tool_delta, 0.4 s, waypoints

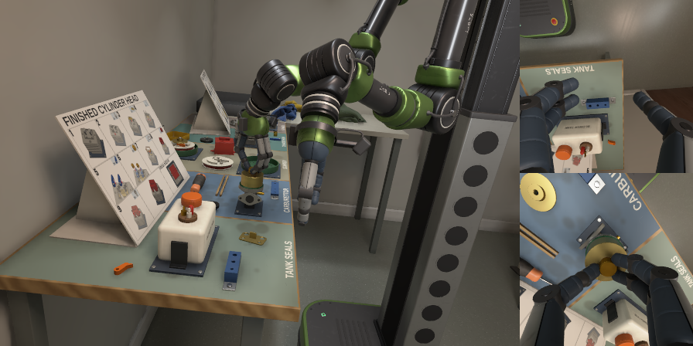R 7 307 887, 6 100 -6, 75 -8 -66, 12, tips 0 -15 144, 12 15 146, -12 13 145. L 101 250 550, 0 100 0, -22 0 -97, 68, tips 0 43 145, 12 -42 147, -12 -42 147. Base. Camera 426, 3 34 94, 100 -9 0

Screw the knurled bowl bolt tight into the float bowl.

R501501500501491620488t500509497i500493497m500495498 L500500500500500500501t500500500i500500500m500500500 B500500500
